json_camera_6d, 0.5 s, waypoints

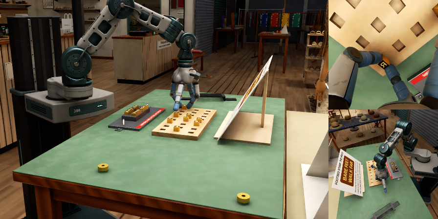R 85 -21 1439, 0 96 27, -94 -9 32, 15, tips 0 -17 158, 123 0 139, 0 17 158, -123 0 139. Base. Camera 400, 0 -96 -27
{"arm": {"position": [0.085, -0.021, 1.439], "rotation": [-0.330, 0.251, -0.910, -0.944, -0.086, 0.318], "gripper": 0.015, "thumb": [0.000, -0.017, 0.158], "index": [0.123, 0.000, 0.139], "middle": [0.000, 0.017, 0.158], "ring": [-0.123, 0.000, 0.139]}, "base": [0.000, 0.000, 0.000]}

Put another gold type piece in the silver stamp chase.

{"arm": {"position": [0.070, -0.060, 1.428], "rotation": [-0.331, 0.249, -0.910, -0.944, -0.090, 0.318], "gripper": 0.000, "thumb": [0.000, -0.015, 0.157], "index": [0.116, 0.000, 0.144], "middle": [0.000, 0.015, 0.156], "ring": [-0.117, 0.000, 0.143]}, "base": [0.000, 0.000, 0.000]}
